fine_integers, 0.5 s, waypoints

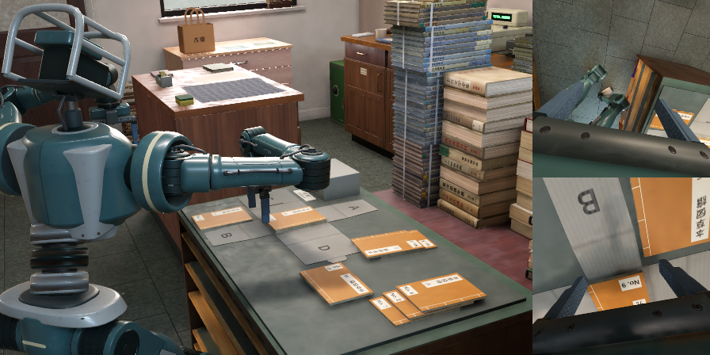R 396 -279 56, 0 0 -100, 76 65 0, 110. L 370 154 225, 0 0 -100, 67 -74 0, 110. Base. Camera -1055 -912 726, 87 36 -34, 37 -93 -5
39629,-27948,5577,-13147,-28485,39,11000,36963,15368,22492,-29301,-11276,43,11000,0,0,0

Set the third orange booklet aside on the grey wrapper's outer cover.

37315,-47168,5595,-13998,-28083,19,11000,36954,15361,22502,-29294,-11274,33,11000,-18,0,-4
